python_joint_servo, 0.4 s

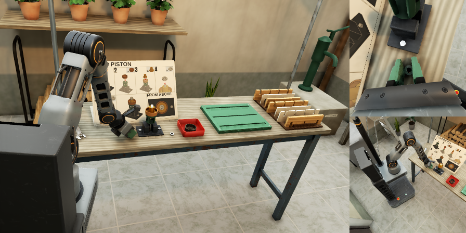R joints 16 34 126 -123 25 -27, 475 -192 21, 41 -49 -77, -77 -64 1, 21. Torso joints 467. Base. Camera -585 -261 778, 85 -10 -52, -4 -99 12
arm.servo_j([0.284, 0.593, 2.203, -2.152, 0.445, -0.469])
arm.gripper.move(0.021)
torso.move(0.467)
base.move(0.000, 0.000, 0.000)

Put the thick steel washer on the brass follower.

arm.servo_j([0.290, 0.477, 2.213, -1.953, 0.398, -0.690])
arm.gripper.move(0.017)
